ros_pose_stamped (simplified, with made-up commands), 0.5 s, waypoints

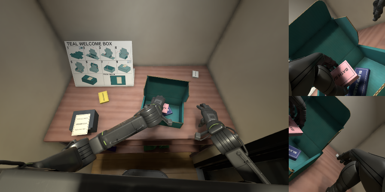R 414 -260 943, 39 -1 -92, 92 -1 39, 81, tips 12 -10 103, 18 89 104, 3 89 106, -10 90 102, -23 85 87. L 466 -68 929, 25 -11 -96, -92 28 -27, 51, tips 13 -10 105, 17 -77 107, 3 -69 105, -10 -70 102, -22 -69 93. Base. Head 3 54. Camera 123 4 1504, 58 3 -81, 5 -100 0
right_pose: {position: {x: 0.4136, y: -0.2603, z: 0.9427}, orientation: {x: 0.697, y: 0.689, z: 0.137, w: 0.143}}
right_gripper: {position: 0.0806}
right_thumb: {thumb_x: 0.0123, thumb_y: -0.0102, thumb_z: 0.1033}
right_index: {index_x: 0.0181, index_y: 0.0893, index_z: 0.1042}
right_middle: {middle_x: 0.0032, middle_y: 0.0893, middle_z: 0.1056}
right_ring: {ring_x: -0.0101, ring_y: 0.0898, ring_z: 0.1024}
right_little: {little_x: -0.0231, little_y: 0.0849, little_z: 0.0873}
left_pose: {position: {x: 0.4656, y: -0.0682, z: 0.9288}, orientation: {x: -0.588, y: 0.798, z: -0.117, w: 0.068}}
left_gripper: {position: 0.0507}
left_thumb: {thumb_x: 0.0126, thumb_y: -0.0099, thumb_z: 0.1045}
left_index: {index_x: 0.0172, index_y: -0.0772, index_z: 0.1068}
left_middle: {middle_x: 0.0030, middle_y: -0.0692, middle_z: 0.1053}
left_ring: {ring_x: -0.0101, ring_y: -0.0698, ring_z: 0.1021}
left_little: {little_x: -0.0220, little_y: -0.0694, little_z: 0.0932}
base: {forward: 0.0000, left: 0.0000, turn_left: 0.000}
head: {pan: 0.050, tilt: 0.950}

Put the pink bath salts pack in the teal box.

right_pose: {position: {x: 0.5388, y: -0.3043, z: 0.9374}, orientation: {x: 0.730, y: 0.639, z: 0.157, w: 0.188}}
right_thumb: {thumb_x: 0.0123, thumb_y: -0.0104, thumb_z: 0.1035}
right_index: {index_x: 0.0180, index_y: 0.0888, index_z: 0.1043}
right_middle: {middle_x: 0.0032, middle_y: 0.0895, middle_z: 0.1056}
right_ring: {ring_x: -0.0100, ring_y: 0.0893, ring_z: 0.1024}
right_little: {little_x: -0.0233, little_y: 0.0871, little_z: 0.0863}
left_pose: {position: {x: 0.4815, y: -0.0886, z: 0.8578}, orientation: {x: -0.612, y: 0.789, z: -0.033, w: -0.043}}
left_gripper: {position: 0.0361}
left_thumb: {thumb_x: 0.0113, thumb_y: -0.0210, thumb_z: 0.1035}
left_index: {index_x: 0.0173, index_y: -0.0777, index_z: 0.1068}
left_middle: {middle_x: 0.0039, middle_y: -0.0608, middle_z: 0.1041}
left_ring: {ring_x: -0.0099, ring_y: -0.0687, ring_z: 0.1021}
left_little: {little_x: -0.0233, little_y: -0.0722, little_z: 0.0917}
base: {forward: 0.0001, left: -0.0002, turn_left: 0.000}
